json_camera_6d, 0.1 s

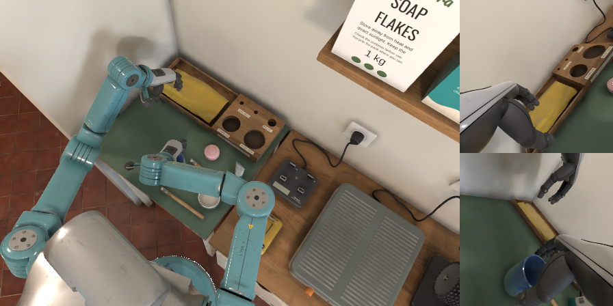R -183 25 1095, -2 39 92, 36 -86 37, 79, tips 15 0 124, 21 94 125, 4 94 125. L -202 -196 1096, -3 38 92, -72 63 -29, 62, tips 15 -8 124, 21 -85 125, 4 -86 125. Base. Camera 1106, 3 -38 -92
{"right": {"position": [-0.183, 0.025, 1.095], "rotation": [-0.933, -0.339, 0.118, 0.358, -0.858, 0.367], "gripper": 0.079, "thumb": [0.015, 0.000, 0.124], "index": [0.021, 0.094, 0.125], "middle": [0.004, 0.094, 0.125]}, "left": {"position": [-0.202, -0.196, 1.096], "rotation": [0.689, 0.678, -0.256, -0.724, 0.627, -0.288], "gripper": 0.062, "thumb": [0.015, -0.008, 0.124], "index": [0.021, -0.085, 0.125], "middle": [0.004, -0.086, 0.125]}, "base": [0.000, 0.000, 0.000]}

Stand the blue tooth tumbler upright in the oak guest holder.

{"right": {"position": [-0.183, 0.025, 1.095], "rotation": [-0.933, -0.339, 0.119, 0.359, -0.858, 0.368], "gripper": 0.068, "thumb": [0.015, 0.006, 0.124], "index": [0.021, 0.089, 0.125], "middle": [0.004, 0.090, 0.125]}, "left": {"position": [-0.202, -0.196, 1.096], "rotation": [0.689, 0.678, -0.257, -0.724, 0.627, -0.288], "gripper": 0.062, "thumb": [0.015, -0.009, 0.124], "index": [0.021, -0.085, 0.125], "middle": [0.004, -0.086, 0.125]}, "base": [0.000, 0.000, 0.000]}
